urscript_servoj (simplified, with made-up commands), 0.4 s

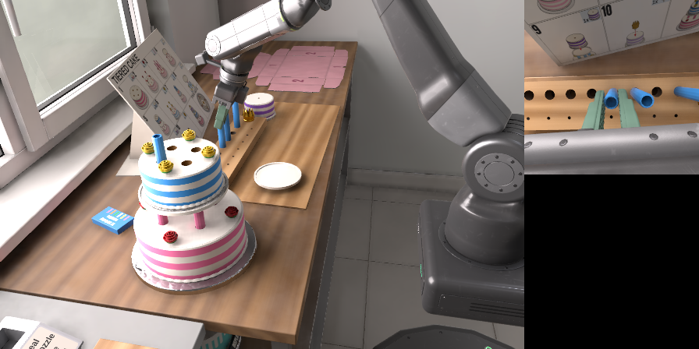R joints 21 49 66 10 46 -28, 668 -272 104, 35 0 -94, 1 -100 0, 17. Torso joints 404. Base. Camera 282 734 612, 23 -81 -53, -97 -24 -6
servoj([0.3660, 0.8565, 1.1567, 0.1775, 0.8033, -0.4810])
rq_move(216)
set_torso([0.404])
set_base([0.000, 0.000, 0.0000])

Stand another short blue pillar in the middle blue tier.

servoj([0.3646, 0.8184, 1.1363, 0.1731, 0.8628, -0.4680])
rq_move(229)
set_base([0.000, 0.000, -0.0001])
